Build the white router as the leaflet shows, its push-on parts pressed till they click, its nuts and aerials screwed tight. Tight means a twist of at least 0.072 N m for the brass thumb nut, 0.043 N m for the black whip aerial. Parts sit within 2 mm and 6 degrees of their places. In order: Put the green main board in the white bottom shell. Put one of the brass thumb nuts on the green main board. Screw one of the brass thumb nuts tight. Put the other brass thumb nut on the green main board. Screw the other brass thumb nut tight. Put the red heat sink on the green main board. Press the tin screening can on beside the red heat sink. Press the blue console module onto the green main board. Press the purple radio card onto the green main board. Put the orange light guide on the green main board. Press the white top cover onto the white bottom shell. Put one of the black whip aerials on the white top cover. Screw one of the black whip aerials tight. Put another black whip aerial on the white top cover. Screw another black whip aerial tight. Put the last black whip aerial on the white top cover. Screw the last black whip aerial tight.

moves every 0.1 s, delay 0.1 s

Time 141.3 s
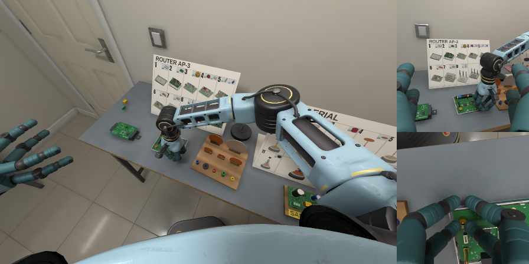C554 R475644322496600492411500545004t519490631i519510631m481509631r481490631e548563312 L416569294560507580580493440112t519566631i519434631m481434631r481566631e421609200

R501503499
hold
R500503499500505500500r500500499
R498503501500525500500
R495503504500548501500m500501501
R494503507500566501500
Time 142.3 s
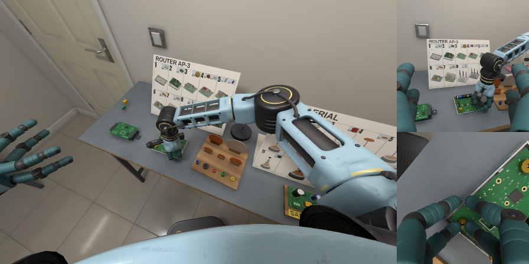C554 R473644325492600498479500598004t519490631i519510631m481509631r481490631e548564312 L416569294560507580580493440112t519566631i519434631m481434631r481566631e421609200

R504503511500582501500e499499500
R506503510500582501500e500500500
R508503509501582500500
R510503508501582500500
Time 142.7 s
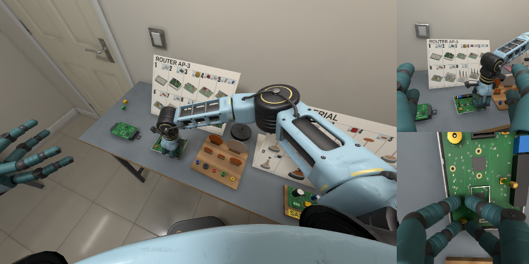C554 R473644329493600505560500580004t519490631i519510631m481510631r481491631e548563313 L416570294560507580580493440112t519566631i519434631m481434631r481566631e421610200

R512503506501582500500
R513503503501582500500
R514503501501582500500r500499501
R513503498501582500500m500500501
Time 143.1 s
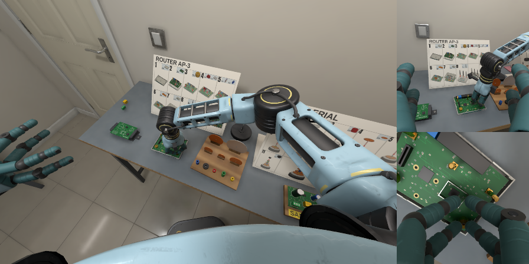C554 R477644331500600508600500506004t519490631i519510631m481510631r481491631e548564312 L416569294560507580580493440112t519566631i519434631m481434631r481566631e421609200

R513503496501582500500
R511503493501581499500r500499501
R510503491500581499500
R507503490500582499500
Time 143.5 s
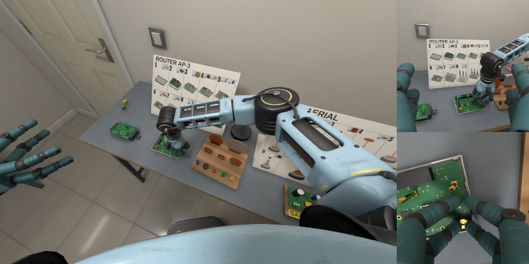C554 R480644329506600506570500429004t519490631i519510631m481510631r481491631e548566312 L416569294560507580580493440112t519566631i519434631m481434631r481566631e421609200

R505503489500582499500
R503503488500582499500
R501503487500582499500
R498503488500582499500
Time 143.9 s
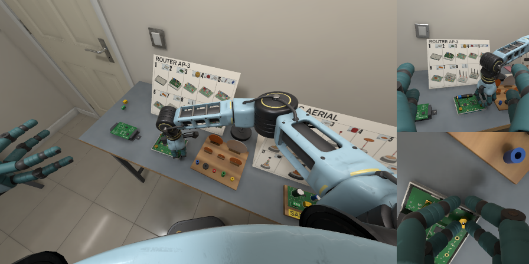C554 R481644326508600499492499400004t519490631i519510631m481510632r481491631e549569311 L416569294560507580580493440112t519566631i519434631m481434631r481566631e421609200

R495503489500582499500m500500499r500499500e500508498
R493503491500582499500
R493503492499578499500
R494500495499558500500
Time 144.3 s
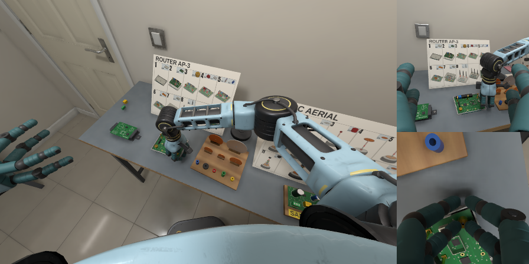C554 R479644323505600493419500441004t519490631i519510631m481510631r481490631e549571311 L416569294560507580580493440112t519566631i519434631m481434631r481566631e421609200

R498497497499531500500
R503497500500493500500m500499501
R507497501500461500500
R509498504500439500500
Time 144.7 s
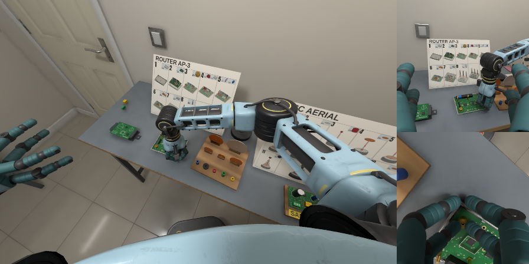C554 R479643322503600492406500467004t519490631i519510631m481510631r481490631e550571311 L416569293560507580580493440112t519566631i519434631m481434631r481566631e421609200

R509499506500429500500
R507499508500425500500r500501500
R506499509500424500500m500501500
R504499510500424500500
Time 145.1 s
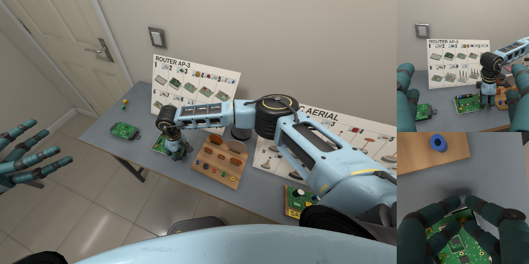C554 R481643324507600496453500412004t519490631i519510631m481509631r481490631e549568311 L416569293560507580580493440112t519566631i519434631m481434631r481566631e421609200

R502499510500424500500
R499499510501423500500
R497500510501423500500
R495499509501423500500
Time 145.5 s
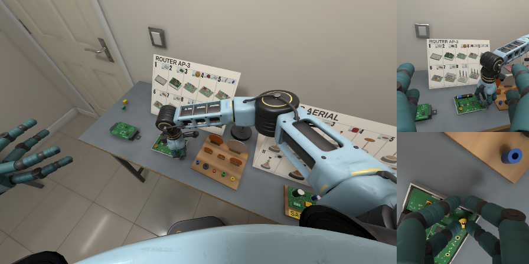C554 R481643327508600502532500405004t519490631i519510631m481510631r481490631e549566312 L416569293560507580580493440112t519566631i519434631m481434631r481566631e421609200

R494499507500423500500
R492499505500424500500
R491500504500424500500
R490500502501423500500
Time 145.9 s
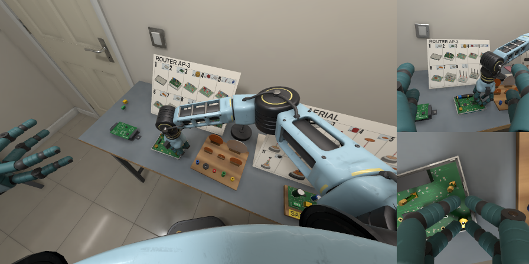C554 R479643330504600507591499458004t519490631i519510631m481510631r481490631e548564312 L416569293560507580580493440112t519566631i519434631m481434631r481566631e421609200

R490499500500423501500
R490499497500423501500
R491499494500424501500
R493500492500424501500
